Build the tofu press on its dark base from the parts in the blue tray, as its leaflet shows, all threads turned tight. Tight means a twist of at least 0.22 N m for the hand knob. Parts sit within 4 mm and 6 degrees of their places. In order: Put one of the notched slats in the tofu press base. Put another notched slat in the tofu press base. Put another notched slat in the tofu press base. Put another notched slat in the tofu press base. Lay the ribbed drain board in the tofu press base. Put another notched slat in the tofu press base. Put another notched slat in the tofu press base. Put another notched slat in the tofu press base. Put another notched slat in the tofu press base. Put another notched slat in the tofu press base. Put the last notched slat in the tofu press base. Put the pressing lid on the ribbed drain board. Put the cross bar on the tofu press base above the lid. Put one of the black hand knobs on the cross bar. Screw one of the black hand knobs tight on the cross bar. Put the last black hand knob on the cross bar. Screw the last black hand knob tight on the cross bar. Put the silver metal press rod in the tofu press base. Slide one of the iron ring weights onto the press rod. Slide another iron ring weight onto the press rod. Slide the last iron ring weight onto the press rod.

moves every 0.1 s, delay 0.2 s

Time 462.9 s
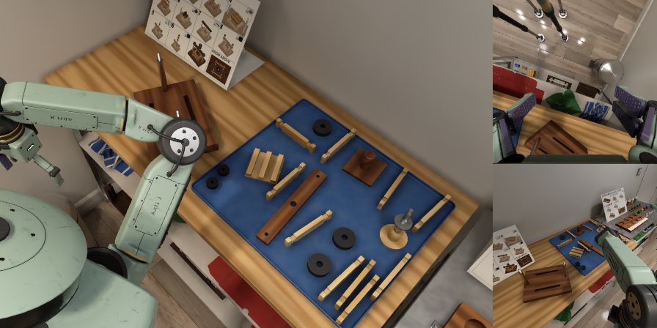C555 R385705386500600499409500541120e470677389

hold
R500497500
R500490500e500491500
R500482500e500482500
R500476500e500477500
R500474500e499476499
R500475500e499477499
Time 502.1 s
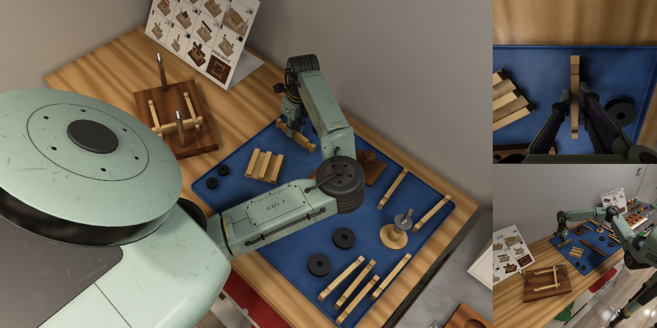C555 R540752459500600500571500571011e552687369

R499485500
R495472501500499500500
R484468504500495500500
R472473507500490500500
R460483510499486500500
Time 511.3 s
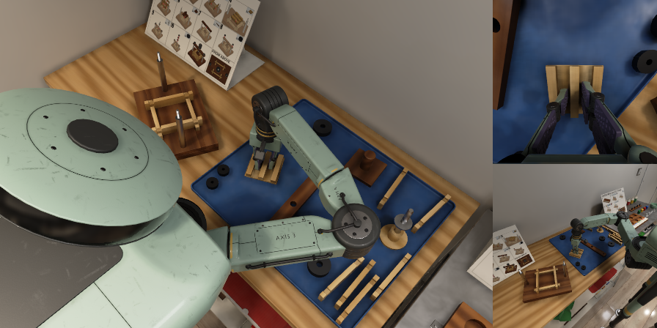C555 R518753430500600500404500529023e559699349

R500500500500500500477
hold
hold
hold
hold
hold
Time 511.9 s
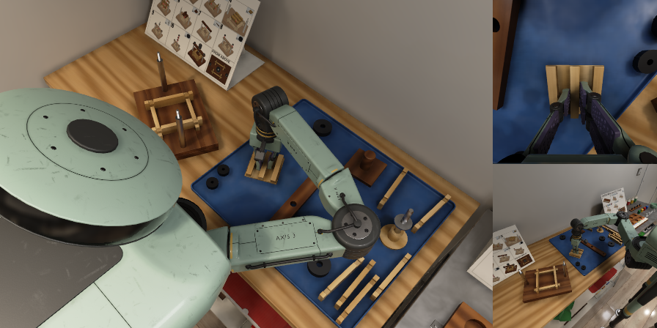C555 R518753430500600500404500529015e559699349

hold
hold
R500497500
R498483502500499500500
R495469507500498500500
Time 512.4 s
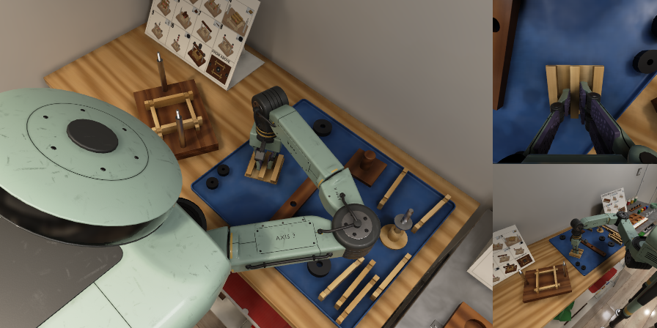C555 R518753430500600500404500529014e559699349

R486465518499495500500
R477470530499492500500
R469477538500490500500
R464481541501489500500
R460482539501488500500
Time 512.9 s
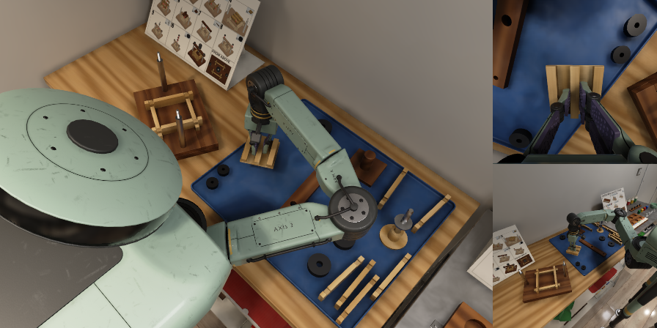C555 R513740436500600499403500523014e556692358

R458483536500488500500
R456485533500488500500
R452487531501487501500
R450491528501487501500
R448494524501487500500
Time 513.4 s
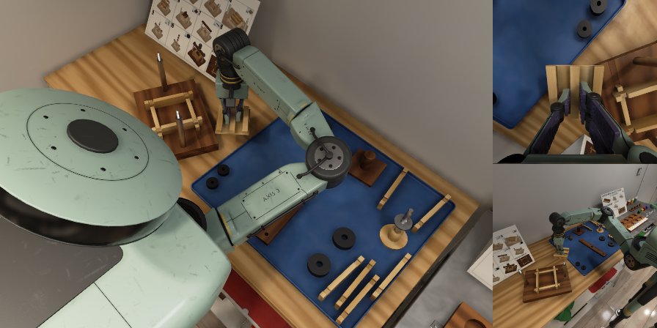C555 R492730456500600499400500502014e545686385

R446496520501487500500
R445498516501487500500
R448502512501489500500
R452508508501490501500
R466516505500493501500
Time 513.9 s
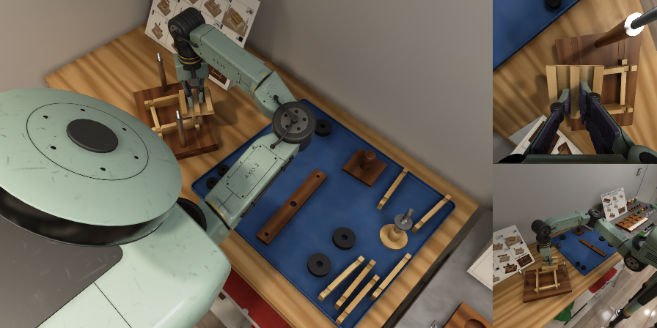C555 R465727468500600499402500478014e528683405

R481521503500496500500
R493516501
hold
R500500499
hold
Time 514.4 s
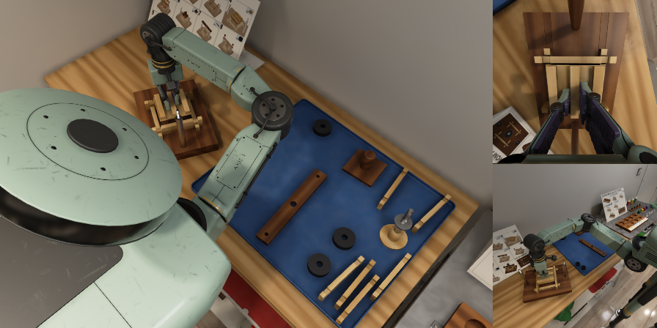C555 R449735470500600500405500467014e518686414

hold
R501499500498500497500
R501499500497500493500
R500500500496500492500
R500501500497500493500
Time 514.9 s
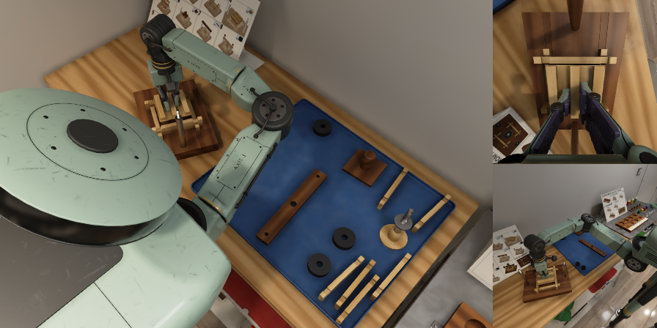C555 R449735470501600499405501468014e518686414

R500503500
R500504500
R499506502
R499508504
R499510503502500501500
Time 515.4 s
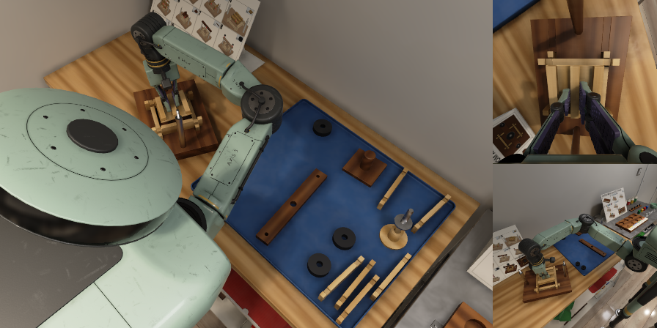C555 R449735470511599495406508467014e513684417

R499511499505500502500
R499511497506499502500
R497510496505499502500
R498509498502500503500
R501508499499500505500
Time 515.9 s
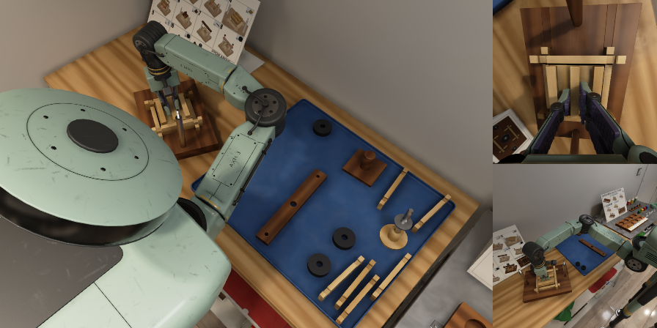C555 R449741471509600500406508467014e515687416

R503507501498500506500
R503505501498500506500
R501503500
hold
hold
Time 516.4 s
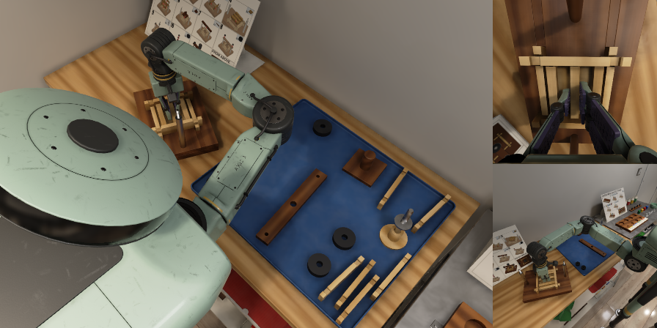C555 R449745470502600501406502467014e519691414

R500500500
hold
hold
R500500500500500500510
R500500500500500500509
hold
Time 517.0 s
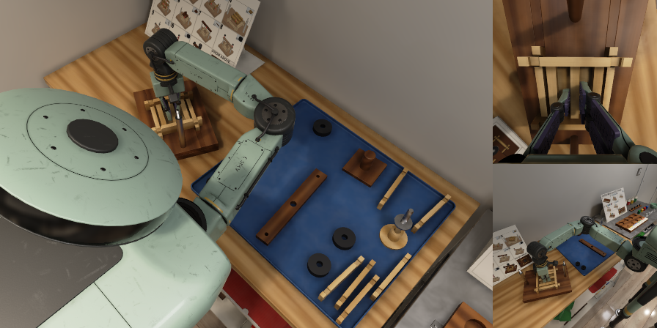C555 R449745470500600500406500467014e520692414

hold
hold
hold
R500491500
R501474500500501500500
R505462497500504500500
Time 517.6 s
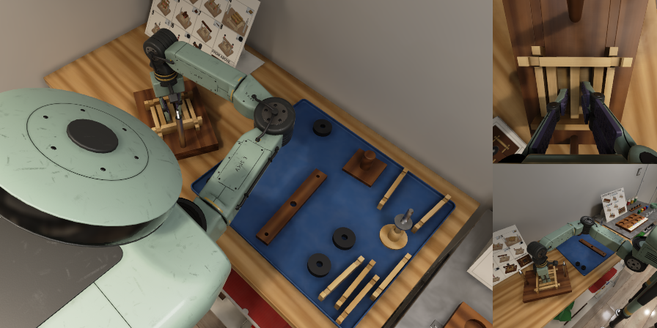C555 R449745470500600500406500467023e520692414

R512459492500509500500
R518467487500514500500
R522482484500517500500
R525494483499519500500
R526499483499520500500
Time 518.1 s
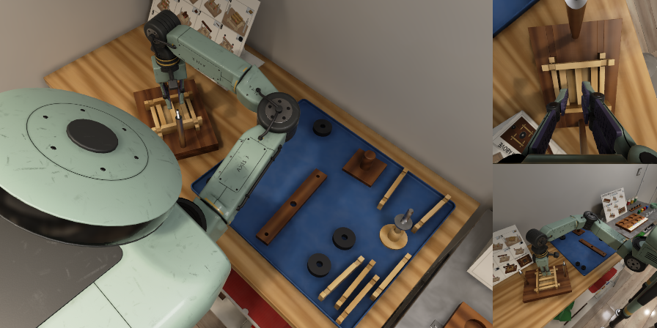C555 R453728467500600500402500479023e522683410

R526500483500520500500
R526501482500520500500
R526501482499520500500
R525501482499520500500
R525501482500520500500
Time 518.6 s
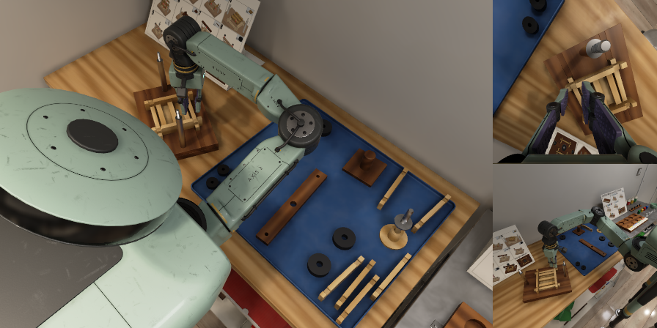C555 R467727458500600501401500514023e533681398

R525501482500520500500
R525502482499520500500
R525502482499520500500
R525502482500520500500
R526502481500520500500
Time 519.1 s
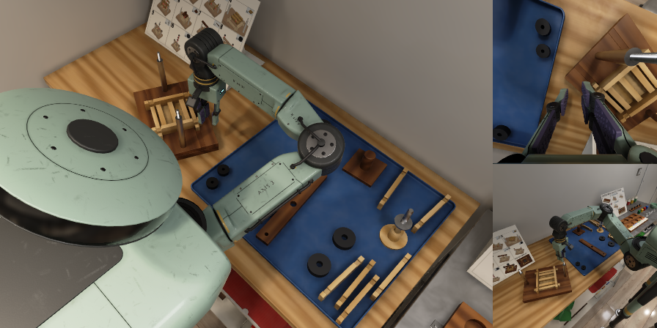C555 R480728449500600501413499549023e543679384

R525502481499520500500
R525502481499520500500
R524502482500520500500
R525502481500520500500e507495467
R525502481500520500500
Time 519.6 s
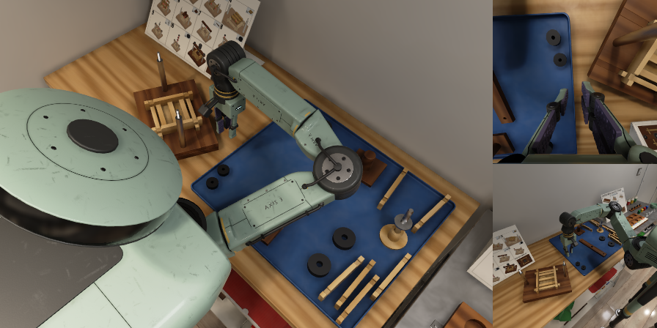C555 R493729439500600500436500577023e550678369

R525502481499519500500
R524502481499520500500
R524502481500520500500
R524502481500520500500
R525502481500520500500
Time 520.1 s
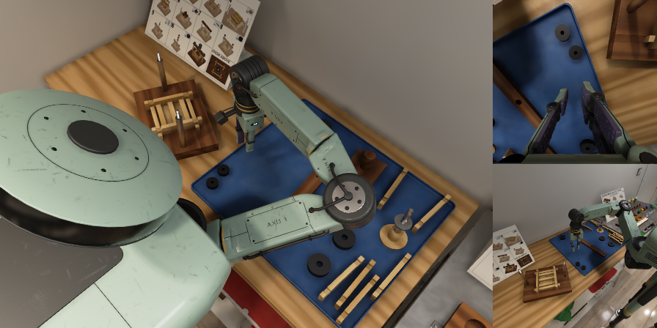C555 R506730429500600500468500595023e553677352

R524502481499519500500
R525502480499520500500
R524502480500520500500
R524502480500520499500
R523502481500519499500
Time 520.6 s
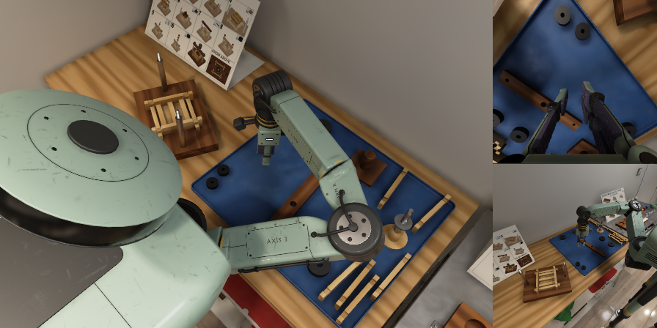C555 R519731419500600500503500600023e553676335

R524502480499520500500
R524502480500520500500
R525502480500520500500
R524502480500520500500
R523502480500520500500e490495477
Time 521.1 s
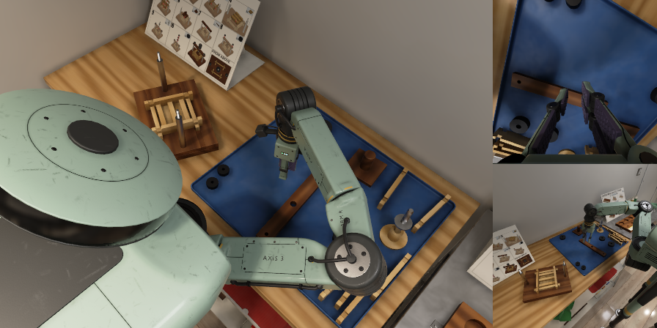C555 R531732409500600501538499592023e551676320

R523502480500520500500
R523502480499520500500e492500479
R524502479499520500500e497513481
R524502479500520500500e497516481
R524502479500520500500e494509481
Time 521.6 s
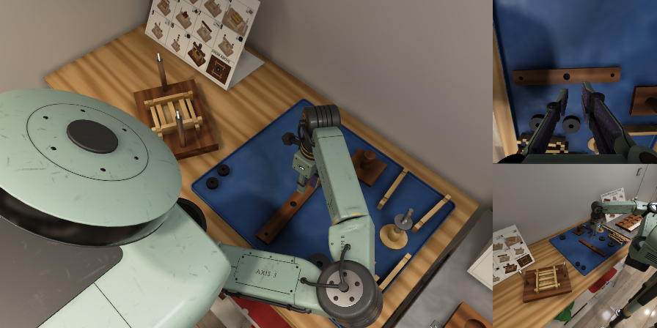C555 R544733398500600501569500572023e546675307

R523502479500520499500
R523502480500520499500
R523502480500520500500
R518501484499515500500
R509500491
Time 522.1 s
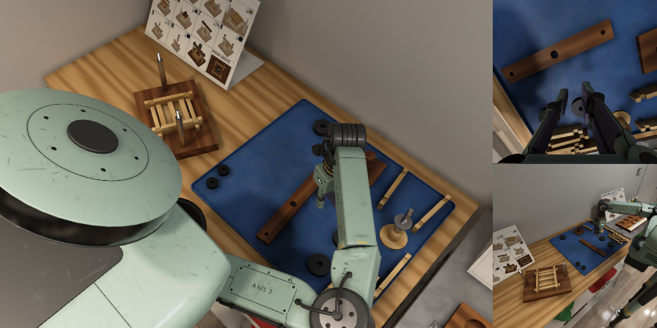C555 R556734387500600501590500543023e543679297

hold
R499500500500500500500
hold
R505501496500504500500
R514502487500512500500
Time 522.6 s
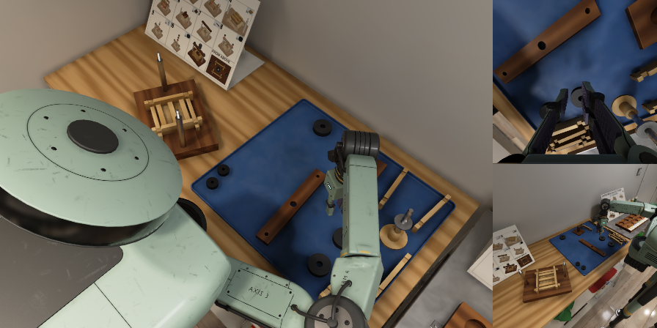C555 R561734383500600500595500530023e541679295

R521502481500518500500
R523501479500520500500
R523501478500520499500
R523502478500520499500
R523502478500520500500
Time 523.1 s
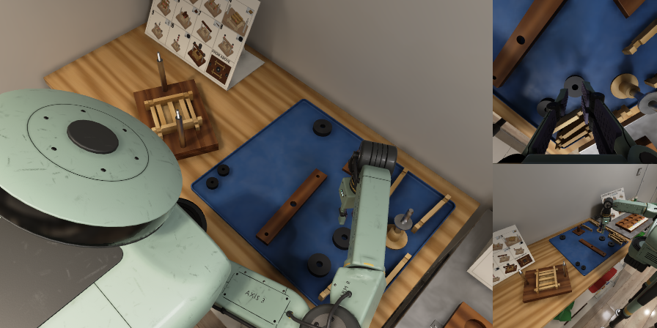C555 R568735376500600500600500508023e538679291

R522502479500520500500
R523502478500521500500
R523502478500520499500
R523502478500520499500
R522502478500520500500
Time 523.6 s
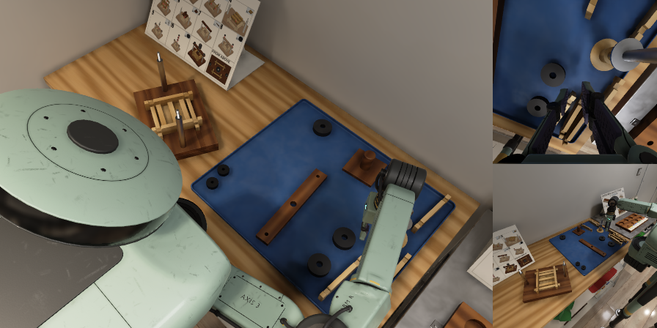C555 R581736364500600500595500469023e535678286

R522502478500520500500
R521503478499519500500
R519506481499517499500
R516510485500514499500
R510511490500509499500
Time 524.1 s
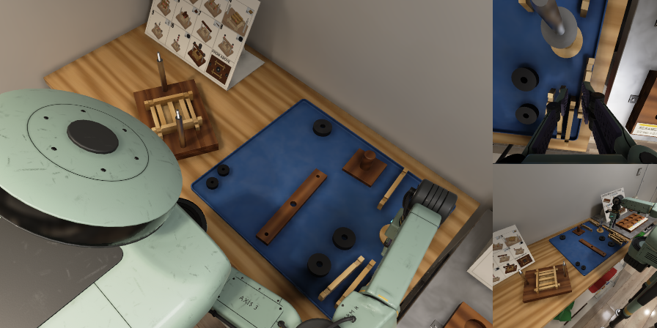C555 R592738352500600500578500438023e533678284

R505506495500504500500
hold
hold
hold
R499506500
R498513500
